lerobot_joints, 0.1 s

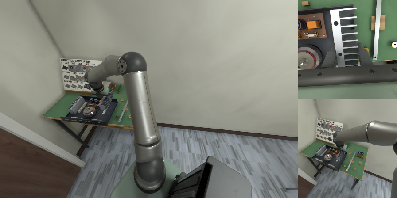R joints 44 34 44 97 -38 57 -106, 572 -153 150, 8 -16 -98, -87 -49 1, 41. Torso joints 475. Camera -18 85 688, 43 -57 -70, -80 -60 0
{"j1.pos": 44.4, "j2.pos": 34.3, "j3.pos": 43.6, "j4.pos": 96.9, "j5.pos": -38.1, "j6.pos": 57.1, "j7.pos": -105.7, "grip.pos": 37, "t1.pos": 475.1}

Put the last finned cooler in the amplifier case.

{"j1.pos": 44.6, "j2.pos": 35.0, "j3.pos": 43.5, "j4.pos": 96.9, "j5.pos": -38.0, "j6.pos": 56.4, "j7.pos": -105.9, "grip.pos": 28, "t1.pos": 475.2}
